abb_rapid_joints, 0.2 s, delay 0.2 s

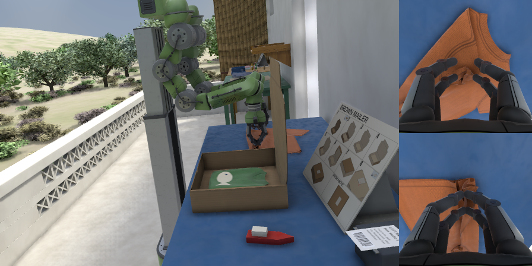R joints 3 -35 52 86 134 129 -49, 371 -212 57, 0 0 -100, -100 0 0, 0, tips 18 -9 147, 18 5 148, -18 5 147, -18 -4 147. L joints -17 -20 38 86 48 -131 -67, 397 98 47, 0 0 -100, 68 74 0, 30, tips 18 23 147, 18 -23 146, -18 -23 147, -18 23 147. Torso joints 778. Base. Camera 337 -1742 544, -14 95 -26, 99 12 -12
T_ROB_R: MoveAbsJ [2.7,-35.5,51.9,86.3,133.6,128.7,-48.9], vmax, fine, tool0;
T_ROB_R: g_MoveTo 0.0;
T_ROB_R: Set_thumb [18.3,-9.0,147.3];
T_ROB_R: Set_index [18.4,5.1,148.3];
T_ROB_R: Set_middle [-18.4,4.7,146.7];
T_ROB_R: Set_ring [-18.4,-4.4,147.3];
T_ROB_L: MoveAbsJ [-17.4,-20.3,38.2,86.3,48.1,-131.4,-67.2], vmax, fine, tool0;
T_ROB_L: g_MoveTo 30.3;
T_ROB_L: Set_thumb [18.0,23.2,146.9];
T_ROB_L: Set_index [18.4,-23.1,146.4];
T_ROB_L: Set_middle [-18.4,-23.0,146.8];
T_ROB_L: Set_ring [-18.4,23.2,146.6];
Set_torso [777.6];
Set_base [0.0,0.0,0.0];

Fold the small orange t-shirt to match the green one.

T_ROB_R: Set_thumb [18.5,21.3,128.6];
T_ROB_R: Set_index [18.4,-37.7,115.5];
T_ROB_R: Set_middle [-18.4,-33.8,117.2];
T_ROB_R: Set_ring [-18.4,35.3,116.6];
T_ROB_L: MoveAbsJ [-17.3,-20.4,37.9,84.6,45.9,-128.0,-58.6], vmax, fine, tool0;
T_ROB_L: g_MoveTo 30.2;
T_ROB_L: Set_thumb [18.1,23.4,146.9];
T_ROB_L: Set_index [18.4,-22.6,147.2];
T_ROB_L: Set_middle [-18.4,-23.3,147.0];
T_ROB_L: Set_ring [-18.4,23.2,147.1];
